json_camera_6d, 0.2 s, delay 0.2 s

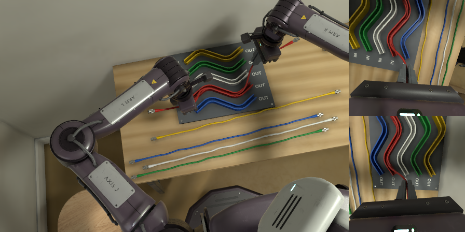R 280 -192 1115, -12 37 92, -28 -90 33, 4. L 54 -41 1079, 25 25 94, 29 90 -32, 4. Base. Camera 1112, -6 -32 -95
{"right": {"position": [0.280, -0.192, 1.115], "rotation": [-0.953, 0.218, -0.210, -0.279, -0.902, 0.328], "gripper": 0.004}, "left": {"position": [0.054, -0.041, 1.079], "rotation": [0.925, -0.348, -0.155, 0.287, 0.904, -0.318], "gripper": 0.004}, "base": [0.000, 0.000, 0.000]}

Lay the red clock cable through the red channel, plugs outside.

{"right": {"position": [0.292, -0.192, 1.140], "rotation": [-0.897, 0.233, -0.376, -0.362, -0.875, 0.322], "gripper": 0.000}, "left": {"position": [0.043, -0.025, 1.101], "rotation": [0.850, -0.454, -0.266, 0.369, 0.874, -0.315], "gripper": 0.000}, "base": [0.000, 0.000, 0.000]}
